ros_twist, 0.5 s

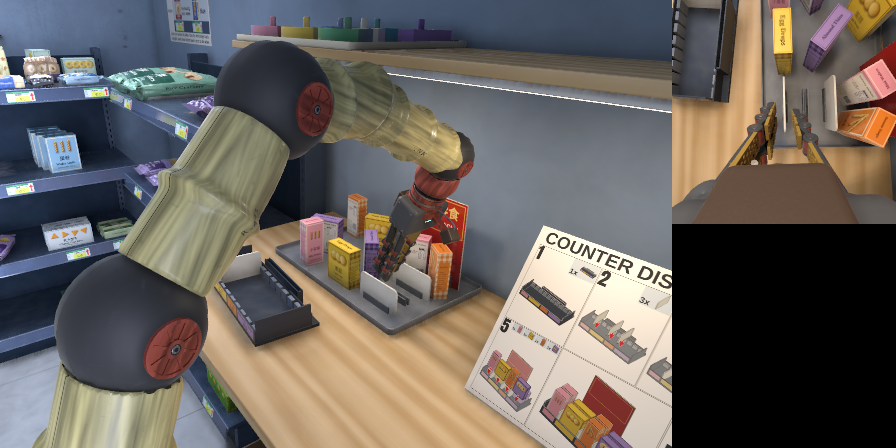R 677 207 114, 3 41 -91, 100 -9 -1, 24. Base. Camera 10 -331 565, 63 67 -39, 73 -68 2

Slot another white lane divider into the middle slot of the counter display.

twist: {linear: {x: 0.002, y: 0.021, z: -0.047}, angular: {x: 0.00, y: 0.00, z: 0.00}}
gripper: {position: 0.024}
cmd_vel: {linear: {x: 0.000, y: 0.000}, angular: {z: 0.000}}
